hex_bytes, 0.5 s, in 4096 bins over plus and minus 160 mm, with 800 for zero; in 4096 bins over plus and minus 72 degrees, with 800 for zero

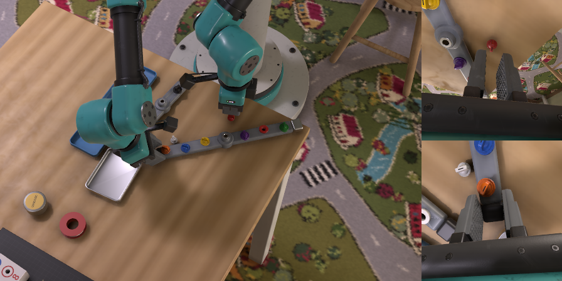R -97 1279 705, 48 87 12, 25 0 -97, 27. L 75 1239 803, 0 100 0, 16 0 99, 17. Camera 1301, 2 87 50, 100 -2 0

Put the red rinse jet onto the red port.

800800800800800800FFF8097F69B280180080ED10
